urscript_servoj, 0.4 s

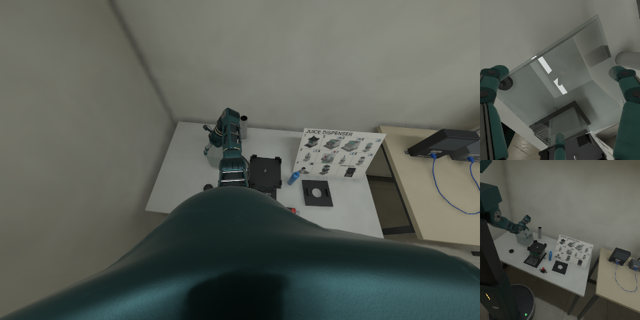R joints 5 38 55 36 -100 76, 578 17 180, 6 -4 -100, 22 -97 6, 148, tips 0 -93 146, 78 45 147, -81 47 145. Torso joints 773. Base. Camera 95 -9 929, 47 -7 -88, -15 -99 0
servoj([0.0830, 0.6579, 0.9529, 0.6328, -1.7413, 1.3181])
rq_move(0)
set_thumb([0.000, -0.093, 0.146])
set_index([0.078, 0.045, 0.147])
set_middle([-0.081, 0.047, 0.145])
set_torso([0.773])
set_base([0.000, 0.000, 0.0000])

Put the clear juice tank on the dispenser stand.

servoj([0.0285, 0.9135, 0.8104, 0.4245, -1.8794, 0.9704])
set_thumb([-0.001, -0.062, 0.154])
set_index([0.039, 0.022, 0.155])
set_middle([-0.038, 0.019, 0.155])
set_base([0.000, 0.000, 0.0001])
